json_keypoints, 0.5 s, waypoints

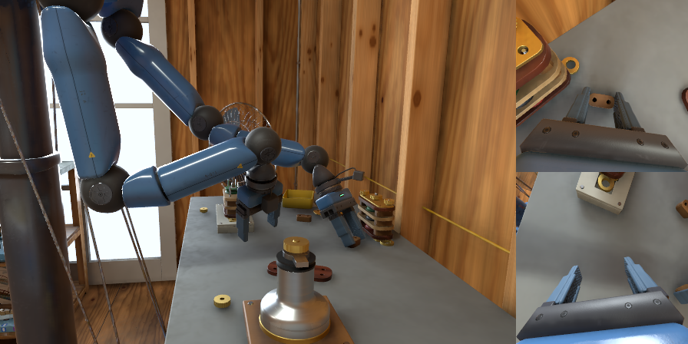R 428 -128 922, 1 39 -92, 86 46 20, 78. L 670 -121 879, 35 -45 -82, -79 -61 0, 43. Base. Camera 312 -972 1227, 13 97 -20, 99 -14 0
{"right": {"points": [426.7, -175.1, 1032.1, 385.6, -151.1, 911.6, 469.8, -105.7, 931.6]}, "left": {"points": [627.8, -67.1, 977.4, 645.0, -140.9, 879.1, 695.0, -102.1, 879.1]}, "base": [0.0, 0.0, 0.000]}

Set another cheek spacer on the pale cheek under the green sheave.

{"right": {"points": [426.6, -175.0, 1032.2, 385.5, -151.1, 911.7, 469.7, -105.7, 931.6]}, "left": {"points": [621.7, -59.5, 1003.0, 640.9, -130.8, 904.8, 684.0, -99.2, 904.7]}, "base": [-0.1, 0.0, 0.000]}
